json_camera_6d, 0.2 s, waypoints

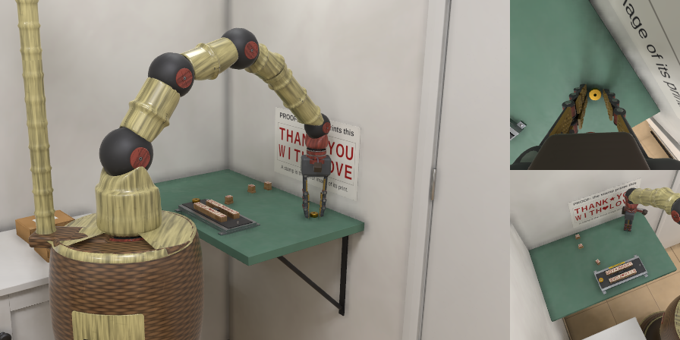R 191 129 2088, -1 96 27, 100 1 3, 35. Camera 723, 1 -96 -28
{"arm": {"position": [0.191, 0.129, 2.088], "rotation": [-0.023, -0.271, 0.962, 1.000, 0.005, 0.025], "gripper": 0.035}}

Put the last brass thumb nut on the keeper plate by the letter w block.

{"arm": {"position": [0.191, 0.129, 2.088], "rotation": [-0.023, -0.272, 0.962, 1.000, 0.004, 0.025], "gripper": 0.019}}
